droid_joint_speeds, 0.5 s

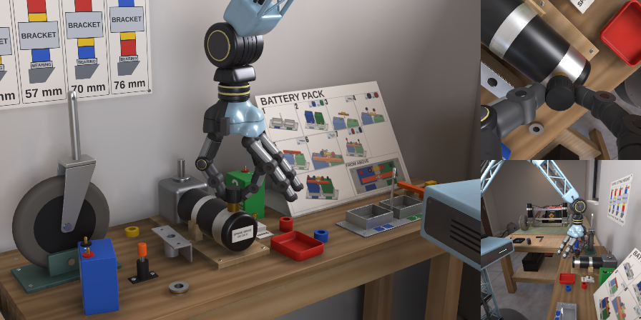R joints -53 32 -17 110 14 39 155, 533 393 901, 0 0 -100, -61 -80 0, 26, tips 0 -27 175, 30 119 162, 0 22 177, -30 119 162. Torso joints 468. Camera -508 786 1286, 89 -35 -28, -36 -93 1

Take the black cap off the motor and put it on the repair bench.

[0.30, -0.03, 0.38, 0.00, -0.30, -0.03, -1.28, 0.93, 0.000, 0.002, 0.000, 0.000, -0.025, 0.017, 0.000, -0.002, -0.001, 0.000, -0.025, 0.016, 0.000]
